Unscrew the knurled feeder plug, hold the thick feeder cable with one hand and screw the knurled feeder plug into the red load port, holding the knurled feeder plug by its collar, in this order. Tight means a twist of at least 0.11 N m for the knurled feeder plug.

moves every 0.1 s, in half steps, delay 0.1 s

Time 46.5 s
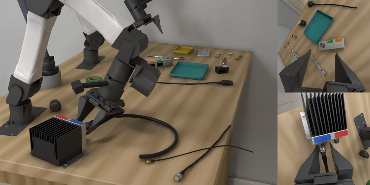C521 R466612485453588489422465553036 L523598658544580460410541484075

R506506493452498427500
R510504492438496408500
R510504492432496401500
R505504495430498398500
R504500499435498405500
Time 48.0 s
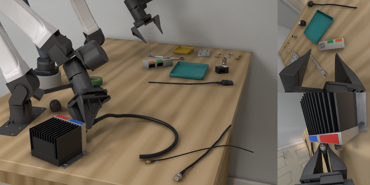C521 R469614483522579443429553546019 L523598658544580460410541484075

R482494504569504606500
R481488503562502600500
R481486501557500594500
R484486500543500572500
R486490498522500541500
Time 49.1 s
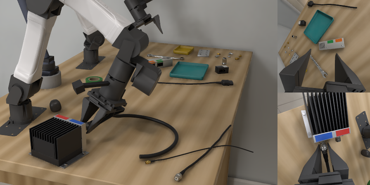C521 R467611485449585492425459552036 L523598658544580460410541484075

hold
R497502497491498489500
R499504496472498459500
R500506494451498429500
R506504493438496408500
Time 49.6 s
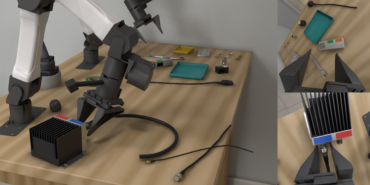C521 R467613484479593470417499555036 L523598658544580460410541484075

R510502492432496401500
R508502494432496401500
R505502497435498404500
R502500501442498416500
R499498504457500438479
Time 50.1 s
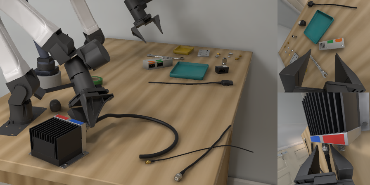C521 R470613483545552427451582529036 L523598658544580460410541484075

R491500504479500471500
R494498500
R497494497497502497500
R494496498496502501493
hold
R493498496508504517500
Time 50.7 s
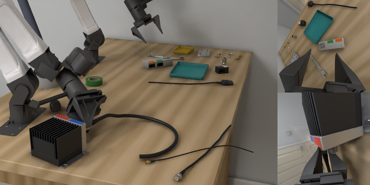C521 R470613483549545426458587525019 L523598658544580460410541484075

R491498495525504544500
R488500499545502572500
R485500500558504591500
R485496502565504603500
R482492504567502605500
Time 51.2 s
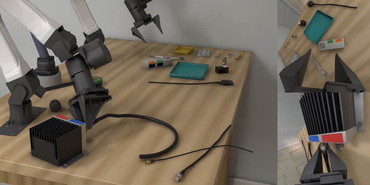C521 R469614484507588454421533552019 L523598658544580460410541484075

R481488503564502600500
R481484503555502594500
R483486502541500571517
R486488498521500539500
R490494497506500514500
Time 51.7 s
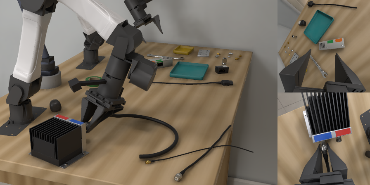C521 R467611485449586492424460552036 L523598658544580460410541484075

hold
R505506495488498482500
R507510496469498454500
R506508493452498427500 L497498487503508497460
R510506492438496406500 L493496465506522493460
